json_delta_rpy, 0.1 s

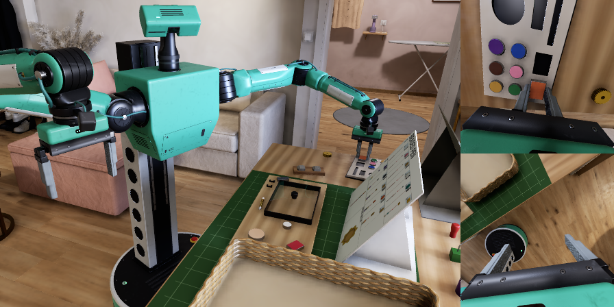R 445 -531 305, 0 0 -100, 0 -100 0, 110. L 567 591 29, 0 0 -100, -97 -25 1, 29. Base. Camera 1054 -788 624, -61 68 -40, 74 67 1

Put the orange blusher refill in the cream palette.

{"right": {"position": {"x": -0.1, "y": -0.3, "z": -0.1}}, "left": {"position": {"x": -0.1, "y": -0.3, "z": -2.3}, "grip": 0.21}}
